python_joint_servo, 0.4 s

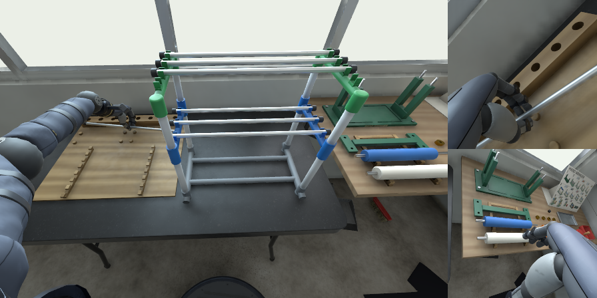R joints 98 97 -67 130 -103 96 -123, 381 -440 343, 0 0 -100, 88 -48 0, 96, tips 15 -12 123, 21 106 124, 4 106 125, -13 107 122, -28 104 102. L joints 70 44 -80 38 93 -40 -15, 707 480 54, 0 0 -100, -100 5 0, 7, tips 15 -36 124, 24 -58 125, 6 -58 125, -9 -40 60, -21 -39 54. Torso joints 642. Base. Head 6 49. Camera 128 7 610, 66 6 -75, 10 -100 0
right.servo_j([1.710, 1.698, -1.169, 2.263, -1.798, 1.667, -2.155])
right.gripper.move(0.096)
right.move_thumb(0.015, -0.012, 0.123)
right.move_index(0.021, 0.106, 0.124)
right.move_middle(0.004, 0.106, 0.125)
right.move_ring(-0.013, 0.107, 0.122)
right.move_little(-0.028, 0.104, 0.102)
left.servo_j([1.228, 0.774, -1.391, 0.658, 1.630, -0.707, -0.265])
left.gripper.move(0.007)
left.move_thumb(0.015, -0.036, 0.124)
left.move_index(0.024, -0.058, 0.125)
left.move_middle(0.006, -0.058, 0.125)
left.move_ring(-0.009, -0.040, 0.060)
left.move_little(-0.021, -0.039, 0.054)
torso.move(0.642)
base.move(0.000, 0.000, 0.000)
head.move(0.098, 0.851)

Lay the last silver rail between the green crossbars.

right.servo_j([1.710, 1.698, -1.169, 2.262, -1.798, 1.667, -2.157])
left.servo_j([1.410, 0.872, -1.481, 0.890, 1.517, -0.832, -0.017])
left.gripper.move(0.000)
left.move_thumb(0.016, -0.047, 0.120)
left.move_index(0.022, -0.052, 0.123)
left.move_middle(0.005, -0.052, 0.122)
left.move_ring(-0.010, -0.041, 0.057)
left.move_little(-0.021, -0.040, 0.052)
head.move(0.100, 0.850)
